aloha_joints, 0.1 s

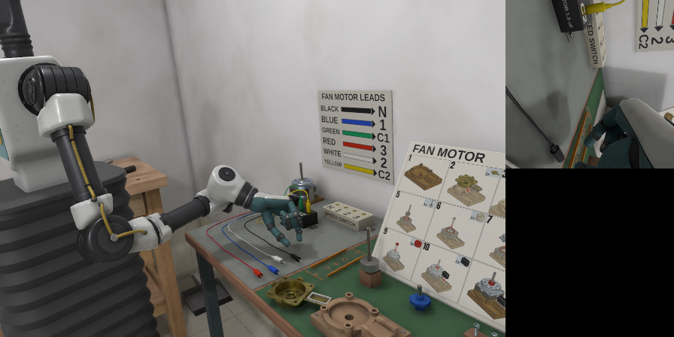R joints -8 20 102 -32 -67 13, 378 -471 53, -14 -68 -72, 97 -24 4, 10, tips 15 29 125, 15 64 125, 6 43 74, -10 40 66, -21 39 59. Torso joints 430. Base. Camera -238 -1082 480, 62 74 -26, 74 -66 -12
[-0.137, 0.345, 1.787, -0.563, -1.175, 0.228, 0.10, 0.015, 0.029, 0.125, 0.015, 0.064, 0.125, 0.006, 0.043, 0.074, -0.010, 0.040, 0.066, -0.021, 0.039, 0.059, 0.430, 0.000, 0.000, 0.000]

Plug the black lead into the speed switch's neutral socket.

[-0.138, 0.313, 1.730, -0.645, -1.133, 0.185, 0.10, 0.015, 0.029, 0.125, 0.015, 0.064, 0.125, 0.006, 0.043, 0.074, -0.010, 0.041, 0.065, -0.021, 0.039, 0.059, 0.430, 0.000, 0.000, 0.000]
